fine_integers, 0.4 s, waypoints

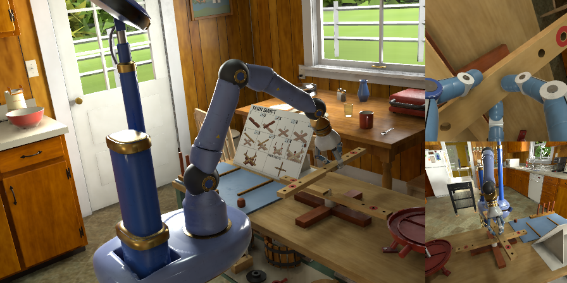R 590 -88 972, 43 3 -90, 53 -82 23, 29, tips 0 -26 147, 13 8 144, -23 13 147. Base. Camera -651 -1132 1617, 53 79 -31, 80 -59 -11
59010,-8765,97249,28228,9099,6618,2929,0,-2599,14654,1279,780,14356,-2335,1348,14661,0,0,0

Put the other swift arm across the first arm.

60123,-10650,92382,28281,8372,6526,1418,-100,-927,13935,1380,870,14470,-565,-569,13469,11,-14,1
